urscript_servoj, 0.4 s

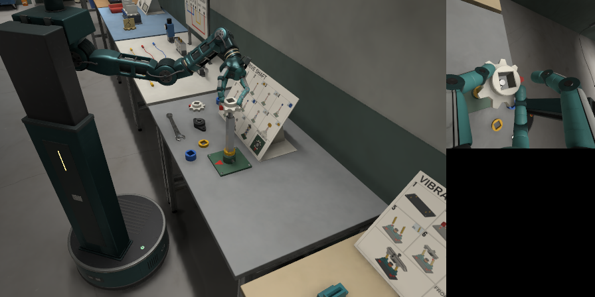R joints 74 72 57 -45 -92 149, 52 -598 298, -80 5 -59, -8 98 18, 45, tips 0 -53 152, 24 14 153, -10 6 154. Torso joints 586. Base. Camera -900 -856 839, 76 21 -62, 27 -96 1
servoj([1.2959, 1.2598, 0.9981, -0.7844, -1.6106, 2.5965])
rq_move(178)
set_thumb([0.000, -0.053, 0.152])
set_index([0.024, 0.014, 0.153])
set_middle([-0.010, 0.006, 0.154])
set_torso([0.586])
set_base([0.000, 0.000, 0.0000])

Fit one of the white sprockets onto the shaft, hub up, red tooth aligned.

servoj([1.2866, 1.1735, 1.0708, -0.8008, -1.5704, 2.6102])
rq_move(204)
set_thumb([0.000, -0.044, 0.152])
set_middle([-0.004, 0.002, 0.151])
